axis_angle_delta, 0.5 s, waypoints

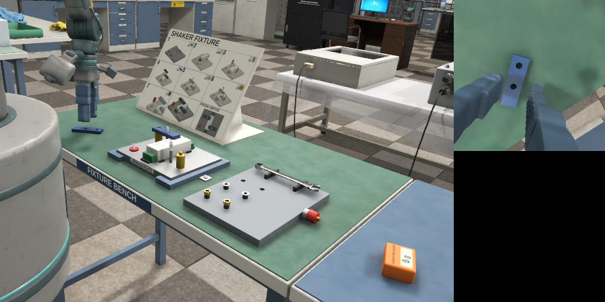R 432 420 50, -11 -10 -99, -73 -67 15, 34. Base. Camera -77 -648 450, 66 64 -39, 72 -69 7

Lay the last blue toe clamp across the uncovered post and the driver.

position: 0.2 0.4 -3.9; rotation: 0.52 -0.29 -0.80 0.1
base: 0.0 0.0 0.0
